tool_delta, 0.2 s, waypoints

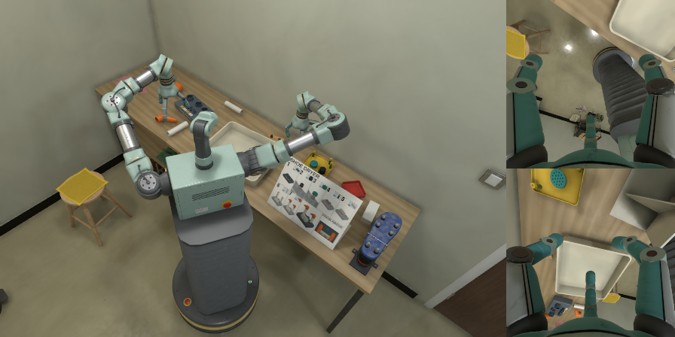R 288 1140 1229, -1 100 1, -75 0 -66, 78, tips 0 -53 147, 38 22 147, -38 22 147. L -358 1005 1261, 0 100 0, 94 0 33, 142, tips 0 82 147, 71 -41 147, -71 -41 147. Base. Camera 1429, 4 75 66, 100 -5 0

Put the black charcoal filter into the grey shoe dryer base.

R544469542500501487486t500509500i495497500m505497500 L500500500500500500500 B500500500
